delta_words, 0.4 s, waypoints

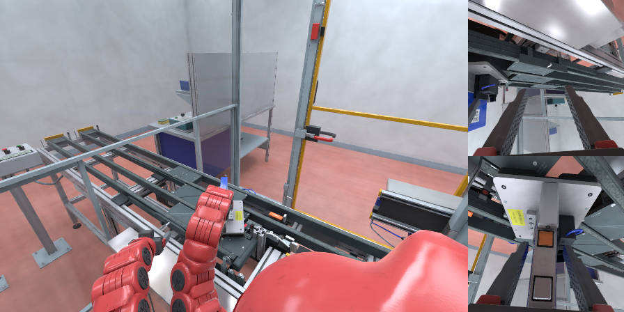R -43 548 629, 0 73 68, -100 0 0, 52. L -247 539 482, -10 55 83, -99 0 -12, 56. Head -55 27. Camera 708, 0 46 89, 100 0 0

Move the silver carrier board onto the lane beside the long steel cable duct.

R left 2 up 5 away 52 tipnear 17 L right 83 down 8 away 19 tipaway 3 cw 2 E500501
